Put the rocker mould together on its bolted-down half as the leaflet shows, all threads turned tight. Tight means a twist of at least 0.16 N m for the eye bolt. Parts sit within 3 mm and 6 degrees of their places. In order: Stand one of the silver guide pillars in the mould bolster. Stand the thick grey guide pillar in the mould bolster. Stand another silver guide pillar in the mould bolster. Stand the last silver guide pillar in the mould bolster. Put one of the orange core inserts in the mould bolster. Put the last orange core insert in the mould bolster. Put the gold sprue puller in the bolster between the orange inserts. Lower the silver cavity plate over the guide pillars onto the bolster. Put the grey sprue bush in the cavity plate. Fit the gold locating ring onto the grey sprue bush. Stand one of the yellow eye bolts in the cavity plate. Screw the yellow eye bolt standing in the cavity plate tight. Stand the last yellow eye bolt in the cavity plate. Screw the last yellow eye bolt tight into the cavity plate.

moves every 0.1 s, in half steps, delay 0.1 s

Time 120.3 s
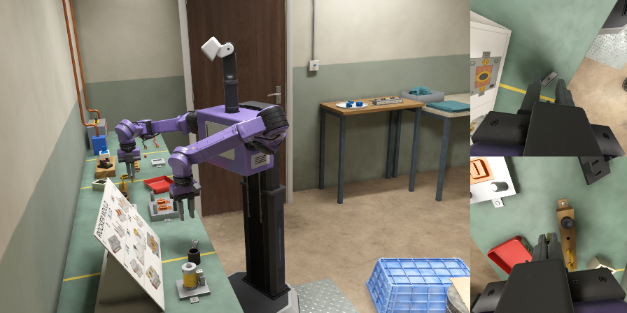C518 R376657690500600500404500473007e381621774 L447662594500600500590500544028e529576595

hold
hold
hold
R514500490
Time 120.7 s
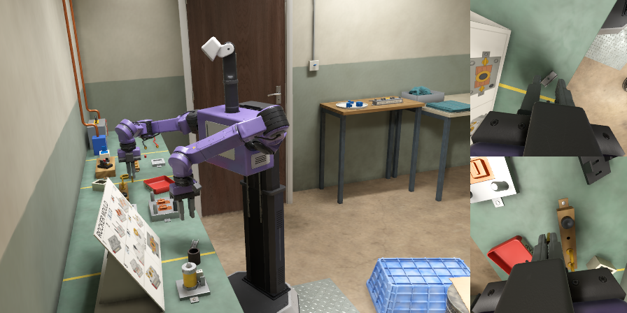C518 R376657690500600500404500473007e381621774 L448662594500600499590500544028e529576595

R530500480
R558498458
R580496438e484502420
R598494422e486506396
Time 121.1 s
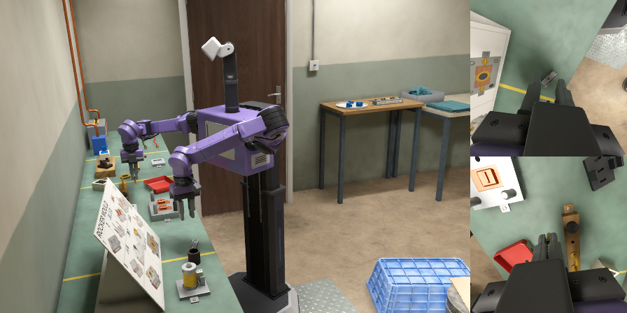C518 R384656685500600500404500473007e380620768 L448662594500600499590500544028e529576595

R608496416e490504386 L504502500
R612500412e496502382
R612508414e504502380
R606524418e514516382
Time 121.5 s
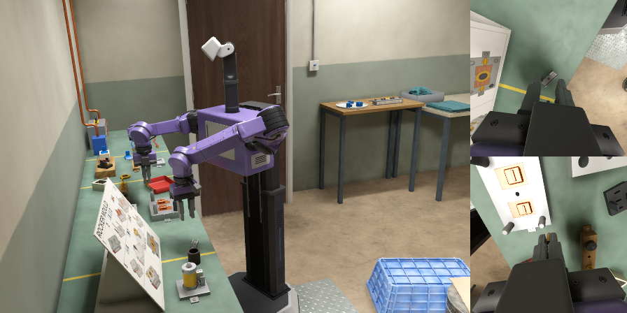C518 R401656670500600501404500473007e378619749 L448662594500600499590500544028e529576595

R596544426e522530394
R572564446e524548424
R544572468e522558458
R520564488
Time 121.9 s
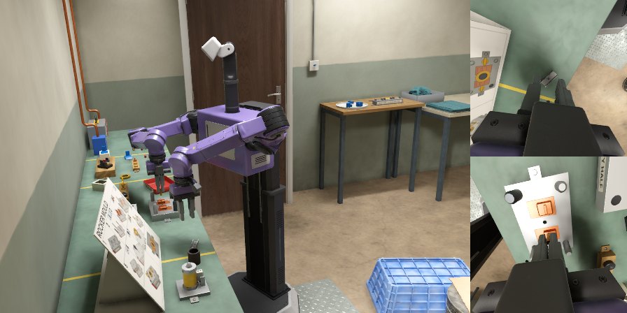C518 R414663660499600501404500473007e381622737 L448662594500600500590500544028e528576595

R508548498
R504528502
hold
hold
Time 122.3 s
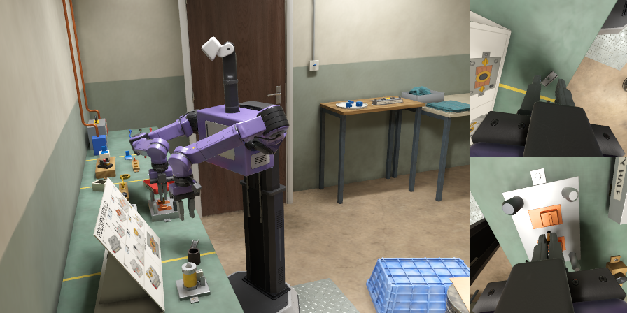C518 R415671659500600500404500473007e383629736 L447662594500600499590500544028e529576595

hold
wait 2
R500502502
R500504504
R500506504
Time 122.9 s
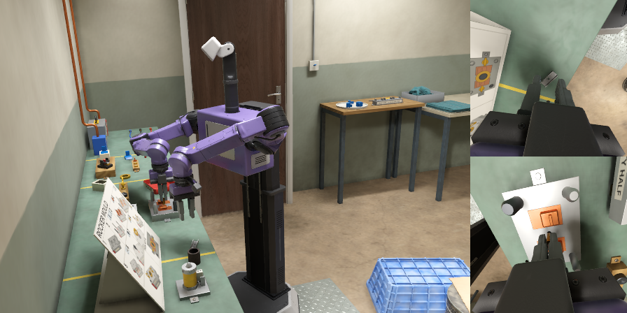C518 R415671659500600500404500473007e383629736 L447662594500600500590500544028e529576595

R500506502
R502506502
R502508500
R502508500
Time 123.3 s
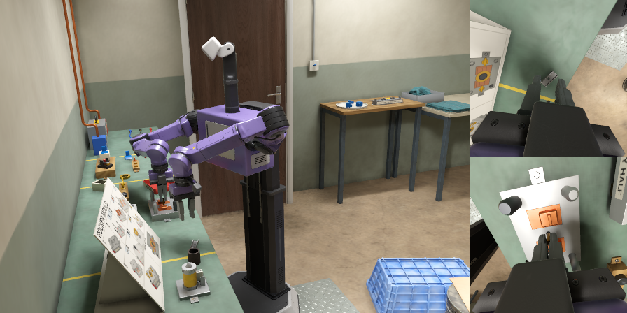C518 R415672660500600500404500473007e383630737 L447662594500600500590500544028e529576595

R502510500
hold
hold
hold
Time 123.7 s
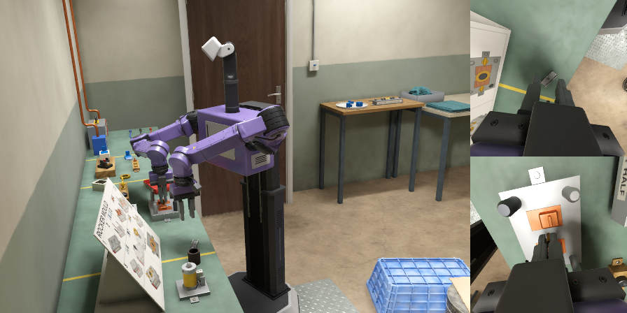C518 R415673659500600500404500473007e383631737 L448662594500600500590500544028e529576595

R502502502502500500500
hold
hold
R502500502500500500500
R502504502
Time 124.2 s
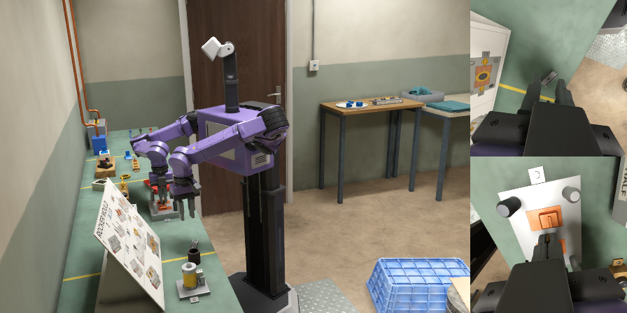C518 R415674659500600501404500473007e383630737 L448662594500600500590500544028e529576595

R502512502
R502520502
R502524502e508526500
R500522502500500500514
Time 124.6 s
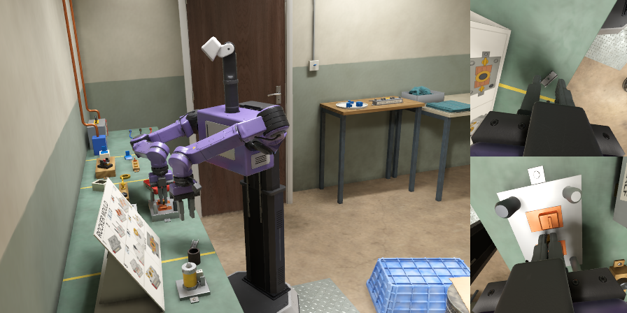C518 R415675660501600500404501473007e383631737 L448662594500600500590500544028e529576595

hold
hold
R502502500
R502494500 L500502506500498500532
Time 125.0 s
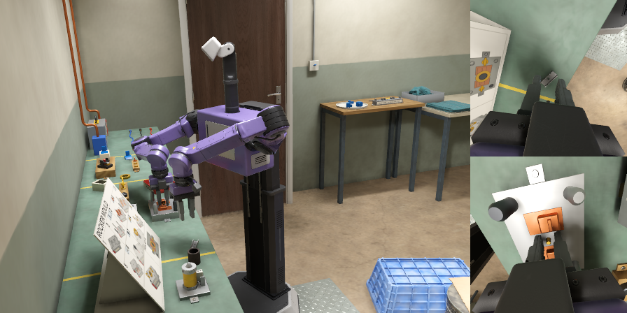C518 R415677660501600500404501473020e384634738 L448662594500600499590500544028e529576595

R502480500 L492502516500496500500
R492460496500494500500 L476502536500488500500
R476440492500484500500e494470486 L456504560500478500500
R450438484500472500540e496474486 L434504580500470500500
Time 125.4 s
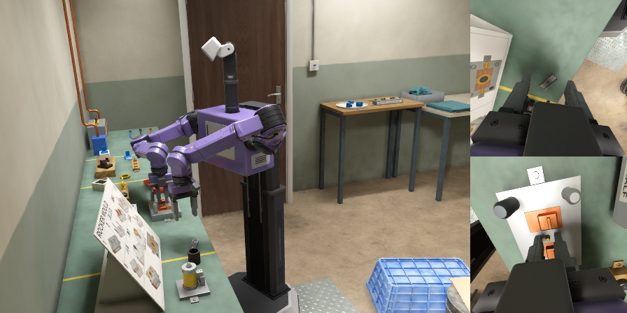C518 R413672659501600501405501470021e383630737 L444662599500600499587500549060e524574597

R420448474500462500500e500486484 L416506590500464500500
R398466466500456500500e506500480 L402506586500460502500
R388480462500454500500e510508474 L390506574500458502500
R388490462498454502500e514516468 L394506552502462502500
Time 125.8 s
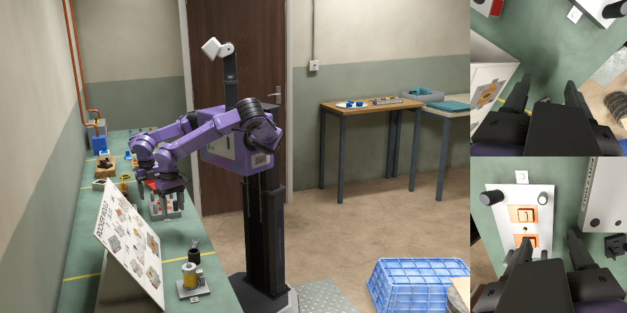C518 R398665654501600501414501449061e383628735 L428663613501600499574500567060e505570604

R392498462498456502500e518518460 L406506530502468502500
R392502464498456502500e516506456 L422504508502474502500
R388502462500454502500 L434502494500478502500
R388502462500454502500 L432504486500478502500
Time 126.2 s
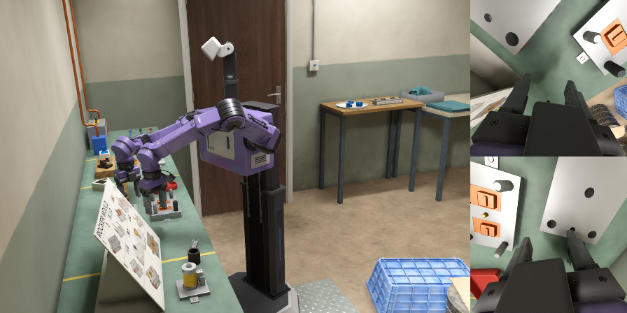C518 R379664647501600501430501428061e384629730 L413663616501600500562500579060e491572610

R392502464498456502500 L422506480500476502500
R412508472498464502500 L426510482500476502500
R440514484498474502500e518484452 L446514486500482502500
R470514492500484502500 L472514494
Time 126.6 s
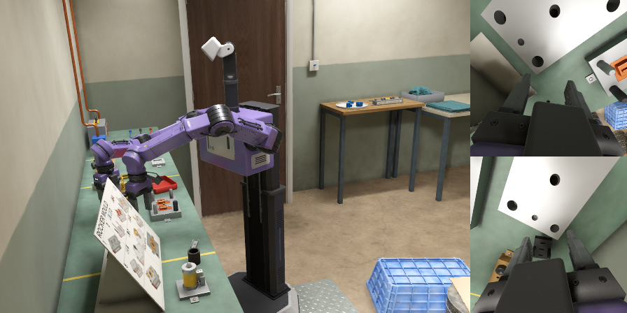C518 R364665642501600501447501415061e387627723 L402664613501600500552499585060e483577614

L492508498498496502500
L502504500
R504500502498500502500
hold
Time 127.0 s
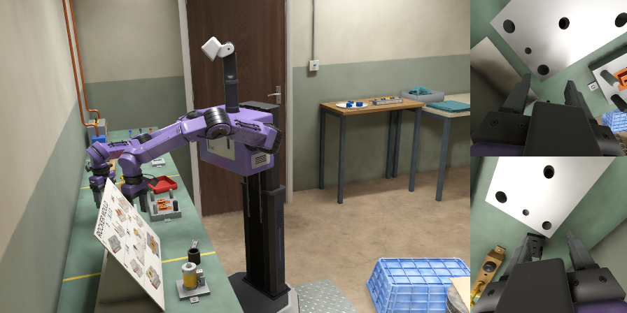C518 R361666641500600501451501413061e387626721 L399666613500600500549500587060e480580615

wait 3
L506500500
hold
R504498502
hold
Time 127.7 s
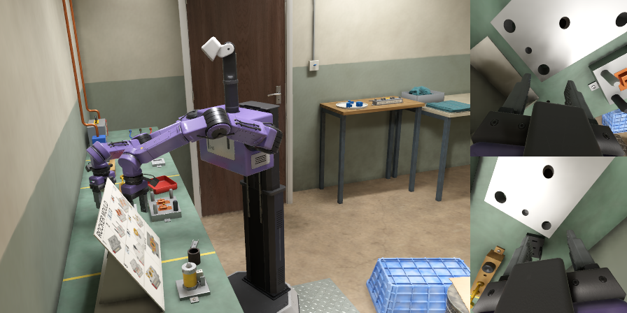C518 R361666641500600500451500413061e387626721 L399666613500600500549500587060e480580615

R506498502
hold
hold
R500510506500500500480 L504508490500498500480
R498520510 L506518480
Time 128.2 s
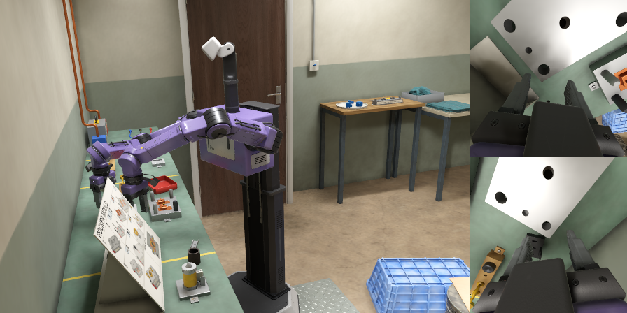C518 R361666641500600500451500413049e387626721 L399666612500600500549500587051e480580615

R496542510 L506540478
R500556508 L504556484
R502556504 L504558492e478556492
R504544502 L504550498e480552494
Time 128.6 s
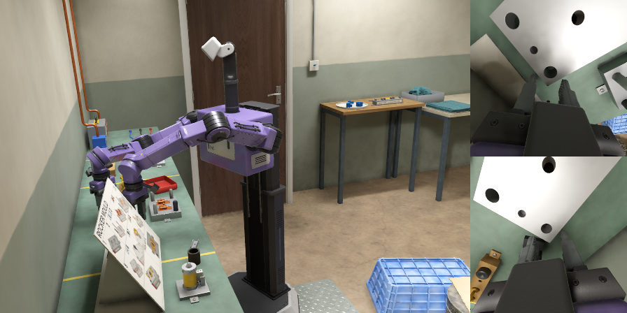C518 R360674642500600501451501413041e388629723 L399674609500600500549500587040e479584614

R510526498 L502530502e482542498
R516510494 L498514506e480532506
R522502490 L492504512e478528512
R524500488 L488500516e474528516
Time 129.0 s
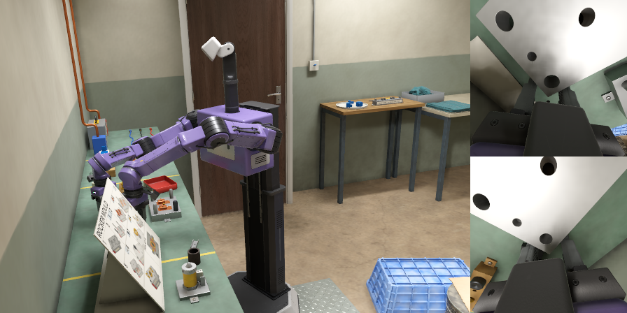C518 R361678641500600501451500413041e388630722 L399677609500600500549500587040e478587613

R522500488 L488500516
R522500488498500498497 L488500516502500502500
R522500488498500498508
hold
hold
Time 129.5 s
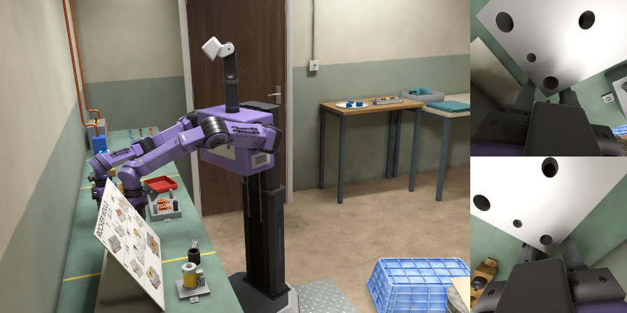C518 R361678641499600501451501413042e388630722 L398677609501600499548501588041e477587614

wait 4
R520490488498500498506 L490490516502502502496
R522478488 L492478518
R524454492e508484478 L496454520
R532428498e502476484 L504430528
R550414514e492474502 L522416544502500504500
